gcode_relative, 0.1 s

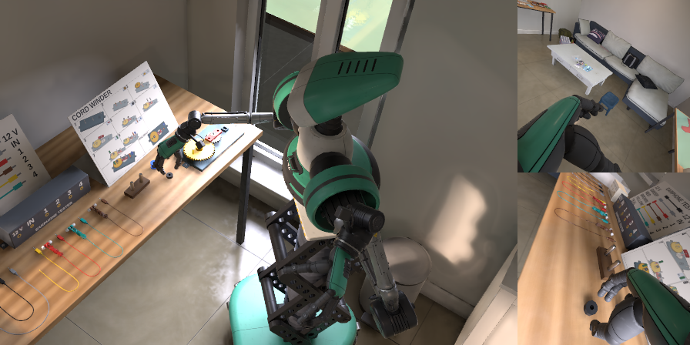R 433 -409 41, 1 0 -100, 96 28 1, 37, tips 15 21 124, 24 73 125, 6 73 125, -10 40 66, -21 39 60. L 222 502 569, 85 -1 -53, 8 -98 15, 96, tips 15 12 123, 21 -106 124, 4 -106 125, -13 -107 122, -28 -104 102. Base. Camera 497 1119 1613, -18 -67 -72, -98 18 8

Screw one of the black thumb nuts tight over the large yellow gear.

T1 G91 G1 X0.5 Y3.2 Z-3.5 A0.0 B0.0 C0.0 S37.2
